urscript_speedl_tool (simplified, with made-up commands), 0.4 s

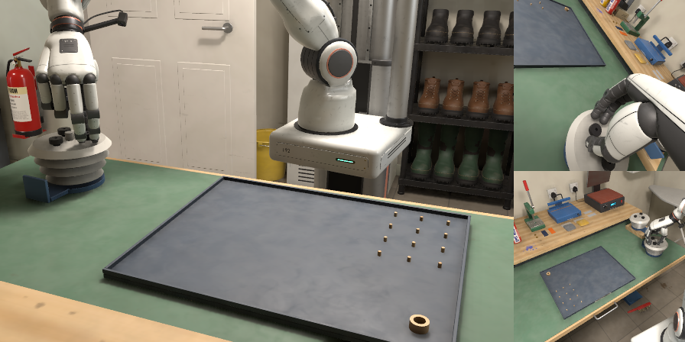R -343 319 1049, 0 100 0, 26 0 -97, 34, tips 21 39 177, 34 94 178, 9 94 178, -14 57 93, -30 56 84. Base. Camera 1263, 0 36 93, 100 0 0

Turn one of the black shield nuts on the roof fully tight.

speedl(in_tool([0.001, -0.001, 0.000, 0.01, -0.01, -0.86]), a=5)
rq_move(192)
set_thumb([0.000, 0.000, 0.000])
set_index([0.000, 0.000, 0.000])
set_middle([0.000, 0.000, 0.000])
set_ring([0.000, 0.000, 0.000])
set_little([0.000, 0.000, 0.000])
set_base([0.000, 0.000, 0.000])
